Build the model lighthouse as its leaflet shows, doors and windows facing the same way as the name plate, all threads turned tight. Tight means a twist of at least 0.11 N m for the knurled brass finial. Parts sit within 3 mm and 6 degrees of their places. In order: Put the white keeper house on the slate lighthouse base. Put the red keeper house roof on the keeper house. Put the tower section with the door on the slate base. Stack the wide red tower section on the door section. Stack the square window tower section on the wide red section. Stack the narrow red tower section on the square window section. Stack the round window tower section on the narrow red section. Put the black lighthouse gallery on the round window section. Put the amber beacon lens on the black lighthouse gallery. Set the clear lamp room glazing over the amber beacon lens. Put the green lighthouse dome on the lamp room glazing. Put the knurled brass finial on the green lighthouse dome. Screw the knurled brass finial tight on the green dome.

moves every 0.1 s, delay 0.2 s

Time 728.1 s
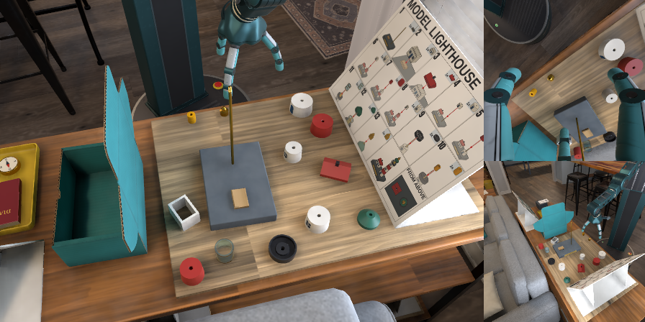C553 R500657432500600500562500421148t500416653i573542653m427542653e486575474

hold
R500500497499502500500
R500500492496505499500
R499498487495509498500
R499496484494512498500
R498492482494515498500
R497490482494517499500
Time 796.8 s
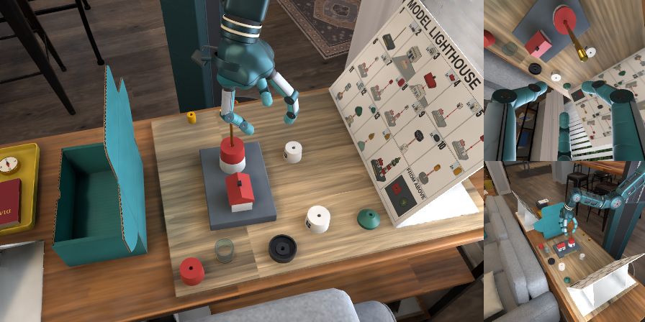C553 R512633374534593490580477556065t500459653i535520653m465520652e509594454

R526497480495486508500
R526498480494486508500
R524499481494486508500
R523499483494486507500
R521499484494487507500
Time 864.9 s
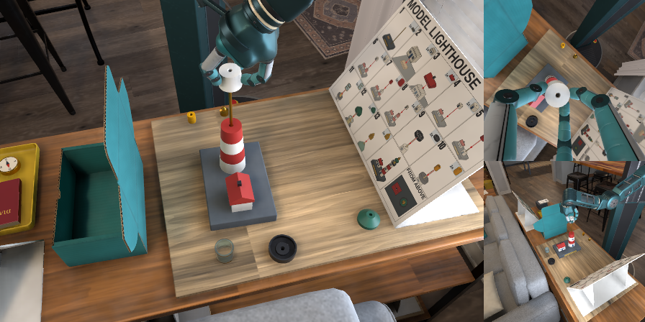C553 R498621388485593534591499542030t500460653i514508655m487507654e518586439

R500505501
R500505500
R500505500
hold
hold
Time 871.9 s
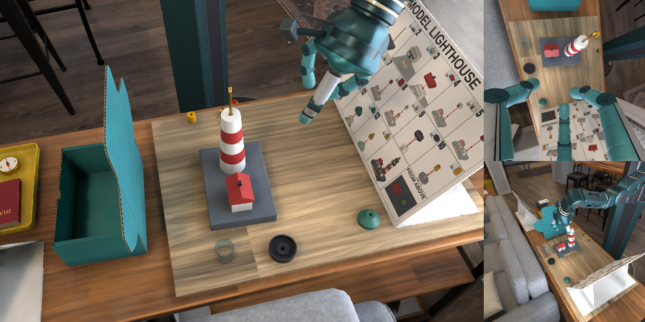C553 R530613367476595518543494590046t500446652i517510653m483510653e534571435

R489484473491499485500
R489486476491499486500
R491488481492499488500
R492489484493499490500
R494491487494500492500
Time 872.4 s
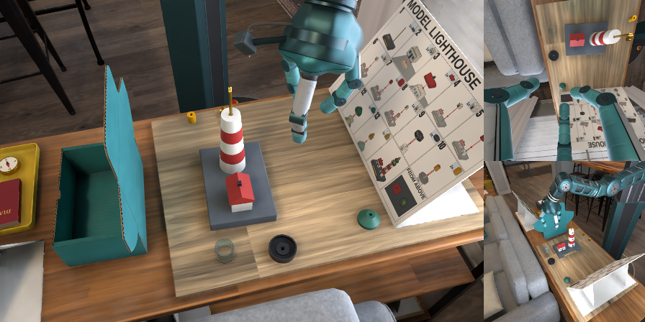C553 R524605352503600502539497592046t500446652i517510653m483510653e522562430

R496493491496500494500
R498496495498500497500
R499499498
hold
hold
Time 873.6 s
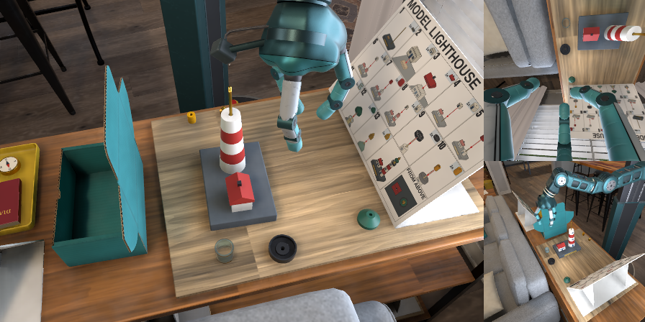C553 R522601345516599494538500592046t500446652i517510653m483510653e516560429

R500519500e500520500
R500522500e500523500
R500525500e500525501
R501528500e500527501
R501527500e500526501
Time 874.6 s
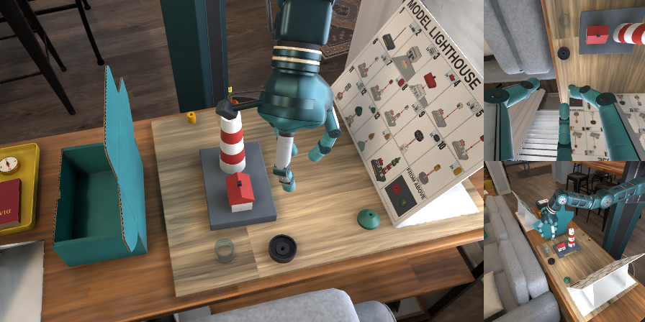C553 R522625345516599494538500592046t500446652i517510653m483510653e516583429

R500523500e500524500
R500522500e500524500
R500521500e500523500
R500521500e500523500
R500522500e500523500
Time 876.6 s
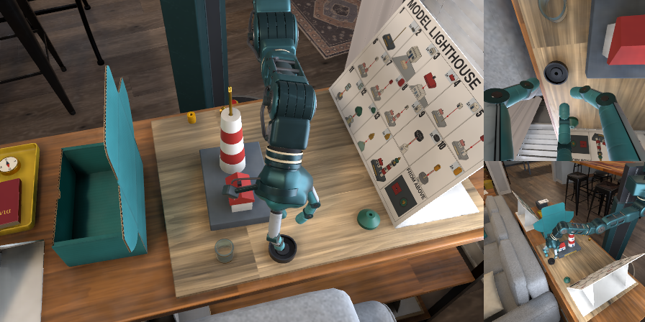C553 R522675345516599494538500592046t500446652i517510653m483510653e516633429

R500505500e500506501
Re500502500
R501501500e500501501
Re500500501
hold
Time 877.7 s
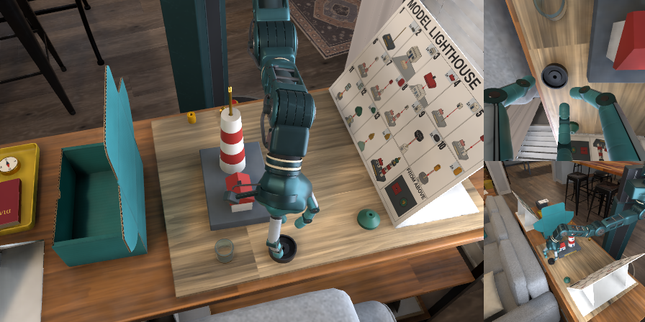C553 R522679345516599494538500592051t500436653i516509652m484509652e516638429

hold
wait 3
R500509501t500497500
R500518501499500500500
R500521501
R500519500
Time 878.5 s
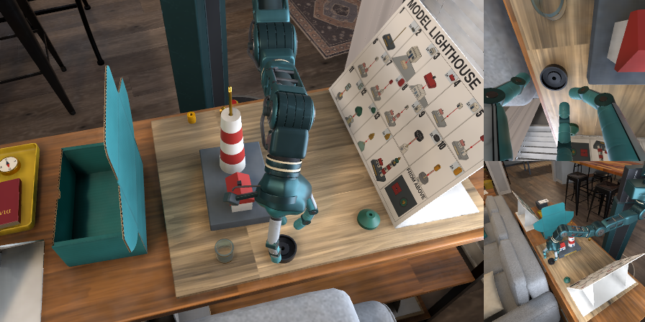C553 R522682345516599494538500592054t500429653i515509653m485509653e516639429

R500515499
R499512499
R499507498
R499504499i502501500
R499503499i503502500
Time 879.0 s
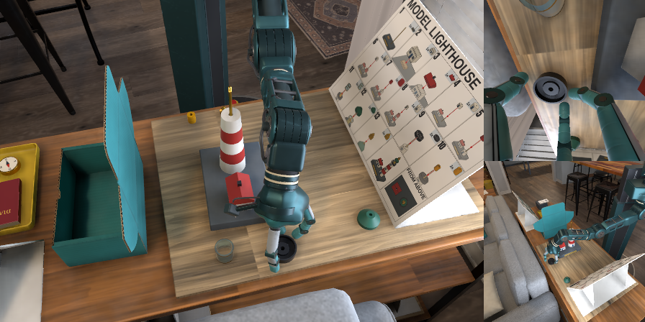C553 R522690345516598493538500592054t500428653i514508652m485509653e516644430

hold
Ri504502501
Ri505503502
Rt500509501i501501501m503499500
Rt500510501i497499500
Rt500510501
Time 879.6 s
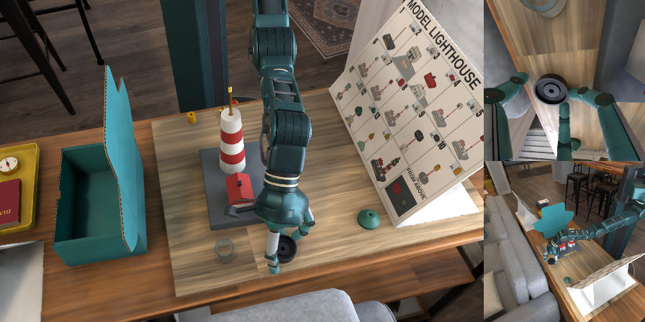C553 R522690344516598493538500592054t500428653i514508652m485509653e516643430

Rt500509500m503499500
Rt500507500i497499500
Rt500507500m503499500
Rt500510500
Rt500511500m503498500
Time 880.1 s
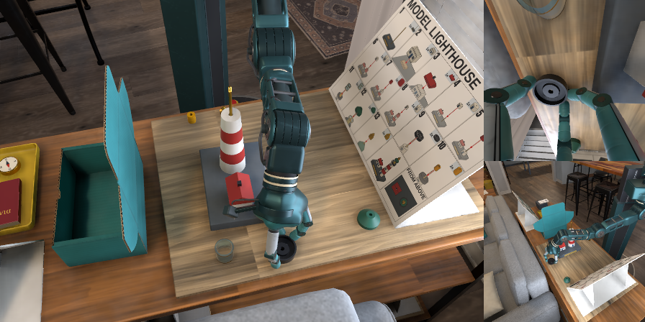C553 R522690345516598493538500592042t500440653i512507652m487507653e516643430

Ri497498500
Rt500511500i498499500m504498499
Rm506497498
Rm506497497
hold
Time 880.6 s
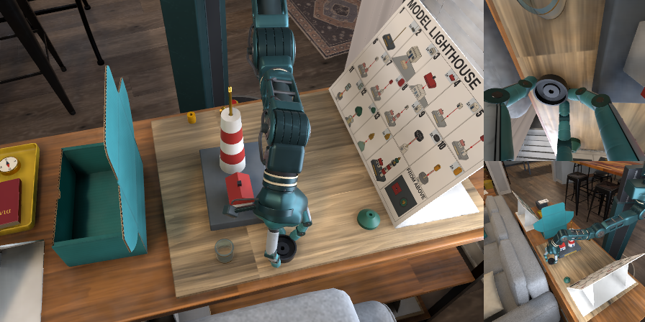C553 R521690345516598493538501592041t500442653i512507653m487507655e516643430

hold
R501500500e500497500
R501496500e500494500
R500491500e500490500
R500486500e500487500
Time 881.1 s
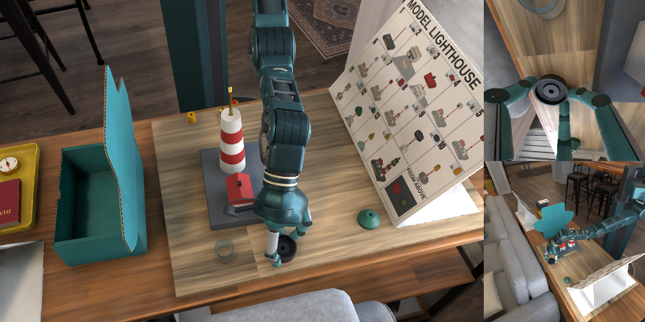C553 R522690345516598493538500592041t500442653i512507653m487507654e516643430

R500482500e500482500
R500479500e500479500
R500476500m504498498e500477500
R500473500e500476500
R500473500i498499499e500476499
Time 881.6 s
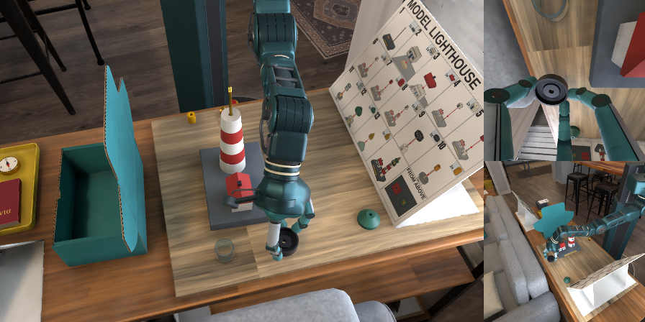C553 R522681344516598493538500592041t500442653i512507653m487507654e516634430

R500476501e500478500
R500478501e500479500
R500478500e500478500
R500478500e500478500
R500478500e500477500
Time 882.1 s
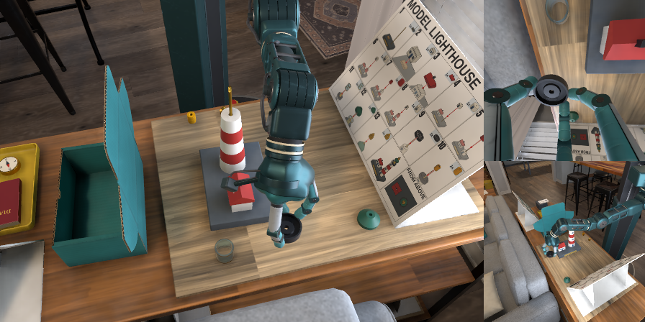C553 R522668345516598493538500592042t500443654i513507653m487508655e516622430

R500478500e500477500
R500477500e500477500
R500477500e500477500
R500477500e500477500
R500477500e500478500
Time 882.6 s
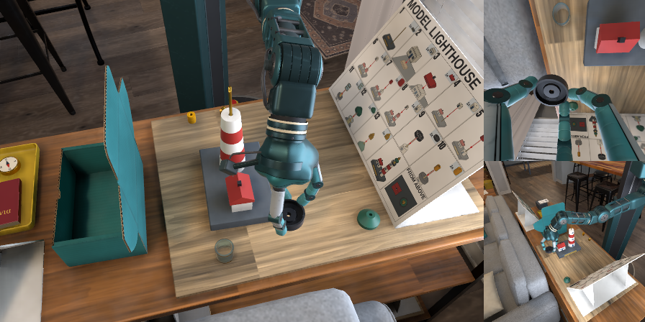C553 R522655344516598493538500592042t500443654i513507653m487508655e516610430

R500478501e500479500
R500480501e500480500
R500478500e500478500
R500478500e500478500
R500479500e500478500
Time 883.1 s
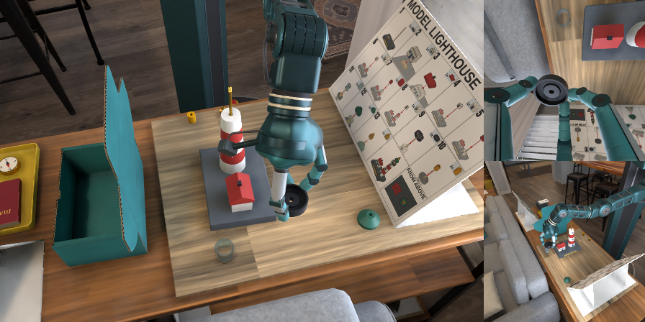C553 R522643345516598493538500592042t500443654i513507653m487508655e516598430

R500478500e500478500
R500479500e500479500
R500479500e500479500
R500480501e500479500
R501477501e500478500
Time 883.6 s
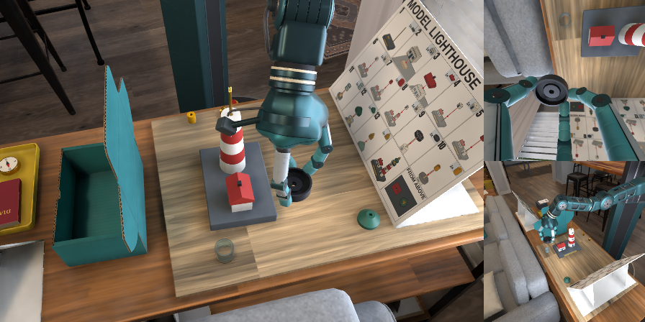C553 R522631344516598493538500592042t500443654i513507653m487508655e516586430

R501477500e500478500
R500480500e500479500
R500480500e500479500
R500479500e500479500
R500482500e500481500
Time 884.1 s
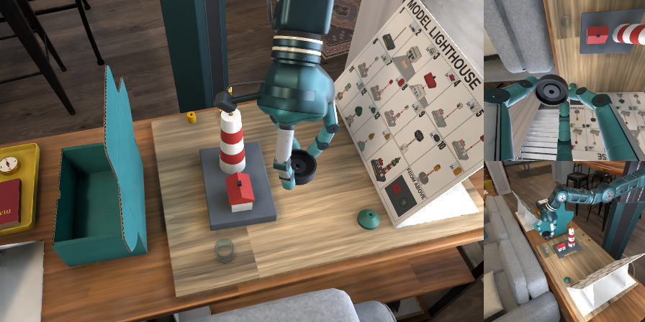C553 R522621344516598493538500592042t500443654i513507653m487508655e516574430

R500486501e500483501
R500490501e500487501
R500494500
hold
hold
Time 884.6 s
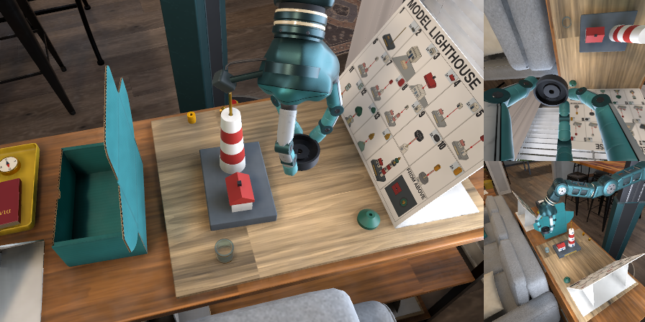C553 R522612345516598493538500592042t500443654i513507653m487508655e516564430

hold
hold
R494500509501503500500
R487502518502507500500
R482503527502510500500
R479503533502511500500
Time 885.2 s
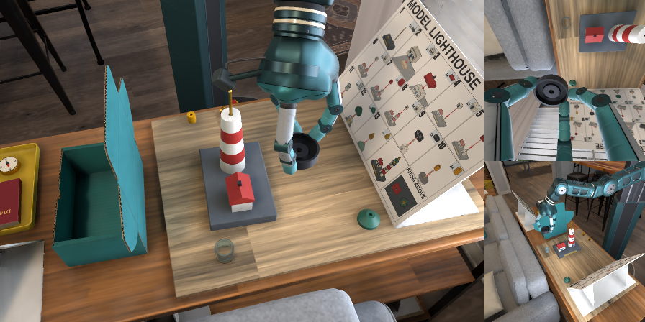C553 R522612345516598493539500592042t500443654i513507653m487508655e516567431

R478504540502512500500
R479503544501513500500
R479504546501513501500
R480504547501512501500
R483505545500511500500
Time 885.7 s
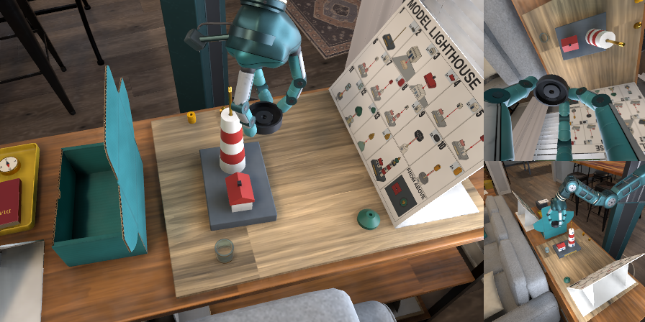C553 R510614364514599491558499581042t500443654i513507653m487508655e512589441

R485505541500511500500
R486506536500509500500
R489508529500507500500
R494512518501505500500
R497514508
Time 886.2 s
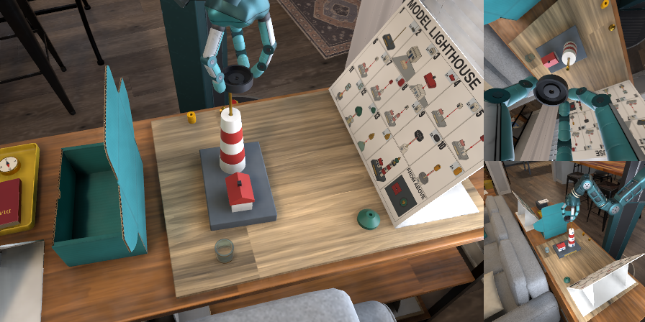C553 R501616387512598487574500567042t500443654i513507653m487508655e509605454

R499509502
hold
hold
hold
R500500500
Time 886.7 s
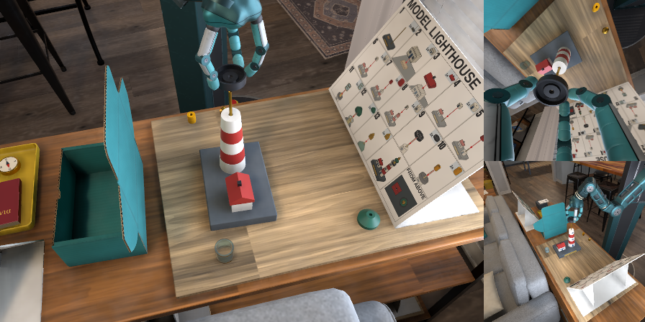C553 R499621392511598487577500564042t500443654i513507653m487508655e509609459

R500502500501500500500
R499504500502500500500
R499505499502500500500
R499505499502500500500
R500505500
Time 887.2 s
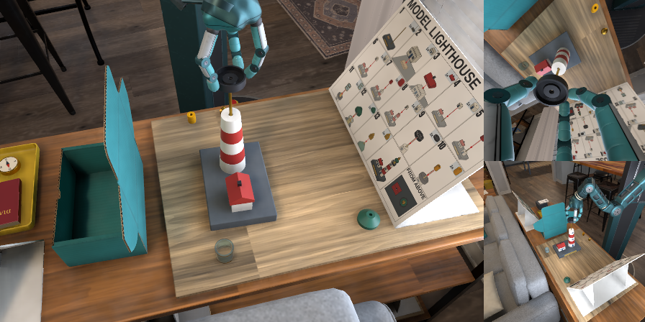C553 R499622392511599489577499564042t500443654i513507653m487508655e509609459

R500504501
R500505501
R500505500
R500505500
R500504500
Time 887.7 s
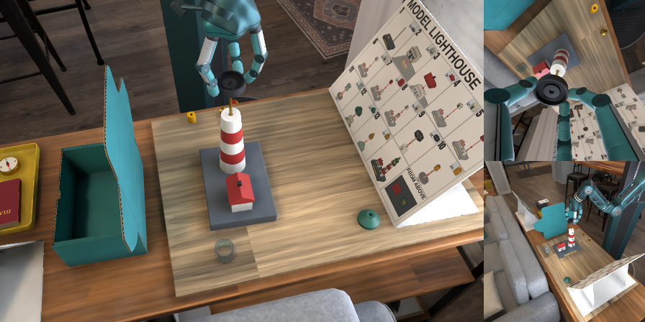C553 R498625392511599490577497564042t500443654i513507653m487508655e509610459

hold
hold
hold
R500508500
R500517500
R500524500
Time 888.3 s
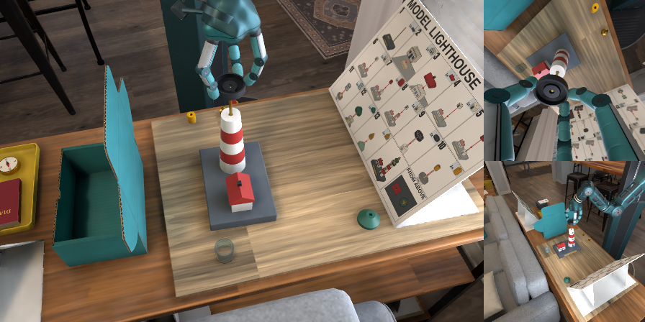C553 R498627392511599490577497564042t500443654i513507653m487508655e509610460

R500526500
R500525500
R500521500
R501515500
R501510500
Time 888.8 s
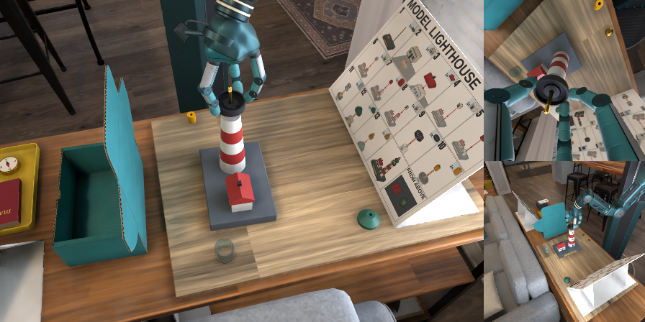C553 R498639392511599491577497564042t500443654i513508653m486508655e509614465

R500505500
hold
hold
Rt500492499i503501500m497501500
Rt500491499
Rt500491499
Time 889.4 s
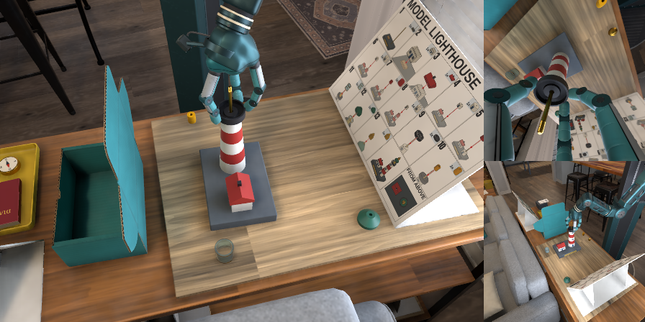C553 R498643392511599490577498564042t500443654i513508653m486508655e509616468

Rt500492499i503501500
Ri501500499
Rt500497500i500500499
Rt500498501
hold
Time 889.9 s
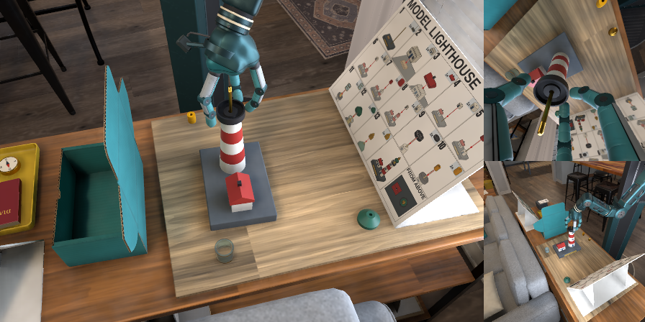C553 R498643392511599490577497564054t500431652i516509653m484509655e509616468

Rt500498500
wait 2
R501490501
R502481501
R502477501
R502478502
R502486501
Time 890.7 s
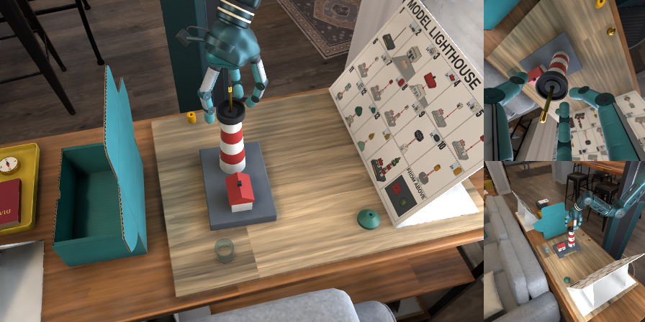C553 R499639392511599490577498564056t500428653i516509652m484509655e509615466

hold
hold
hold
R494503509501503500500t500515500i506503500m495503498
R487507518502507500500t500520500
